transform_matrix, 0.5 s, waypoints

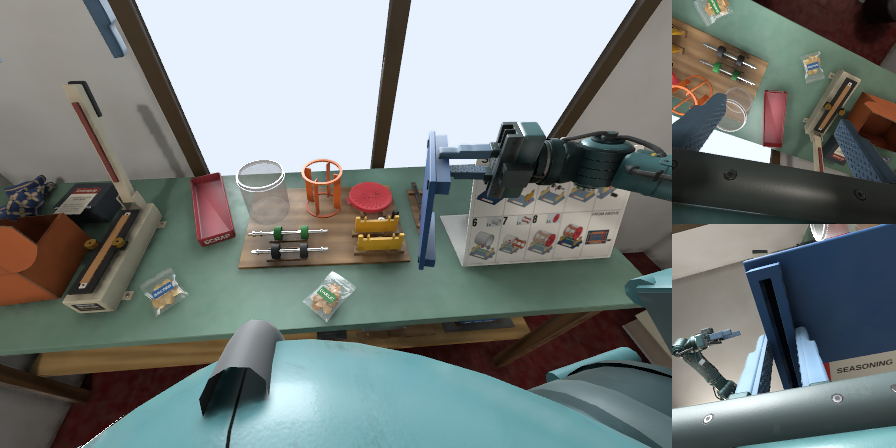R 419 -291 362, 45 88 -15, -8 -13 -99, 24. L 496 183 539, 0 0 -100, 0 100 0, 110. Base. Head -15 48. Camera 107 -21 623, 64 -17 -74, -26 -97 0
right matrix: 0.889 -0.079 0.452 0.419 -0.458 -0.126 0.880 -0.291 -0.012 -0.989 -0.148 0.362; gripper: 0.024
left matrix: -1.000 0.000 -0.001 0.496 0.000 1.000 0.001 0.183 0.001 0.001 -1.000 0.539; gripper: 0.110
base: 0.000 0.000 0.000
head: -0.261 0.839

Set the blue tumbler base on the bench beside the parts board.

right matrix: 0.889 -0.071 0.453 0.417 -0.458 -0.123 0.880 -0.290 -0.007 -0.990 -0.142 0.367; gripper: 0.000
left matrix: -1.000 0.000 0.001 0.495 0.000 1.000 0.000 0.184 -0.001 0.000 -1.000 0.540
base: 0.028 0.059 -0.108
head: -0.258 0.835
